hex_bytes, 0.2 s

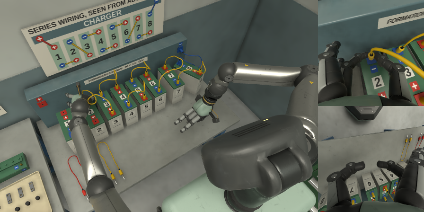R 188 932 557, -28 95 -17, -81 -33 -49, 25, tips 0 -22 129, 23 98 133, 0 20 131, -23 100 131. L -369 960 717, -24 64 73, 97 10 22, 9, tips 0 15 144, 23 -78 145, 0 -12 146, -23 -78 145. Base. Camera 1918, 2 82 57, 100 -2 0

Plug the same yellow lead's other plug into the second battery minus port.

800800800800800800CC98008008008008008008008008008008008007777FE86C800800800FFF800800800800800800800800800800800800800800800
